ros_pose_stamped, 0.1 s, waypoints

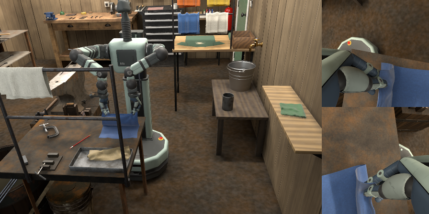R 487 -95 832, 46 30 -84, -71 -45 -55, 0, tips 12 35 106, 21 41 105, 2 40 106, -11 38 102. L 487 100 839, 47 -28 -84, 71 -44 55, 0, tips 14 -36 105, 19 -44 106, 4 -40 106, -11 -38 102. Base. Camera 2023 473 1724, -87 -11 -47, -10 99 -4
right_pose: {position: {x: 0.4871, y: -0.0947, z: 0.8319}, orientation: {x: -0.841, y: 0.460, z: -0.134, w: 0.252}}
right_gripper: {position: 0.0000}
right_thumb: {thumb_x: 0.0120, thumb_y: 0.0346, thumb_z: 0.1058}
right_index: {index_x: 0.0209, index_y: 0.0407, index_z: 0.1051}
right_middle: {middle_x: 0.0023, middle_y: 0.0396, middle_z: 0.1063}
right_ring: {ring_x: -0.0106, ring_y: 0.0377, ring_z: 0.1024}
left_pose: {position: {x: 0.4868, y: 0.1002, z: 0.8389}, orientation: {x: 0.838, y: 0.466, z: 0.141, w: 0.247}}
left_gripper: {position: 0.0000}
left_thumb: {thumb_x: 0.0140, thumb_y: -0.0363, thumb_z: 0.1055}
left_index: {index_x: 0.0186, index_y: -0.0444, index_z: 0.1062}
left_middle: {middle_x: 0.0036, middle_y: -0.0402, middle_z: 0.1065}
left_ring: {ring_x: -0.0106, ring_y: -0.0384, ring_z: 0.1018}
base: {forward: 0.0000, left: 0.0000, turn_left: 0.000}

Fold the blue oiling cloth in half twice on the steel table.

right_pose: {position: {x: 0.4767, y: -0.0951, z: 0.8368}, orientation: {x: -0.846, y: 0.464, z: -0.124, w: 0.230}}
right_thumb: {thumb_x: 0.0138, thumb_y: 0.0531, thumb_z: 0.0991}
right_index: {index_x: 0.0169, index_y: 0.0306, index_z: 0.1012}
right_middle: {middle_x: 0.0036, middle_y: 0.0340, middle_z: 0.1035}
right_ring: {ring_x: -0.0106, ring_y: 0.0376, ring_z: 0.1024}
left_pose: {position: {x: 0.4759, y: 0.1003, z: 0.8434}, orientation: {x: 0.844, y: 0.469, z: 0.128, w: 0.228}}
left_thumb: {thumb_x: 0.0136, thumb_y: -0.0523, thumb_z: 0.0993}
left_index: {index_x: 0.0170, index_y: -0.0340, index_z: 0.1023}
left_middle: {middle_x: 0.0040, middle_y: -0.0342, middle_z: 0.1033}
left_ring: {ring_x: -0.0106, ring_y: -0.0383, ring_z: 0.1018}
base: {forward: 0.0004, left: -0.0003, turn_left: 0.000}
